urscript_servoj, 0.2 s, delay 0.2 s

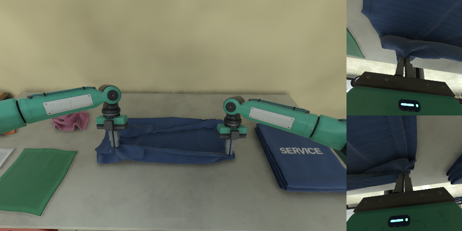R joints 69 44 -88 94 96 -97 50, 498 -248 872, -49 0 -87, 0 -100 0, 4. L joints 80 45 -96 95 105 -96 50, 504 244 925, -49 0 -87, -1 -100 1, 5. Torso joints 682. Base. Head 0 46. Camera 137 0 1474, 69 0 -72, 0 -100 0
servoj([1.2082, 0.7739, -1.5376, 1.6336, 1.6832, -1.6964, 0.8667]) # right
rq_move(246) # right
servoj([1.4029, 0.7782, -1.6806, 1.6650, 1.8279, -1.6802, 0.8785]) # left
rq_move(244) # left
set_torso([0.682])
set_base([0.000, 0.000, 0.0000])
set_head([-0.0016, 0.7989])

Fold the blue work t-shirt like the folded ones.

servoj([1.1971, 0.6865, -1.5476, 1.4406, 1.7550, -1.7949, 0.7787]) # right
rq_move(251) # right
servoj([1.3592, 0.6553, -1.6885, 1.4020, 1.8895, -1.7801, 0.7524]) # left
rq_move(250) # left
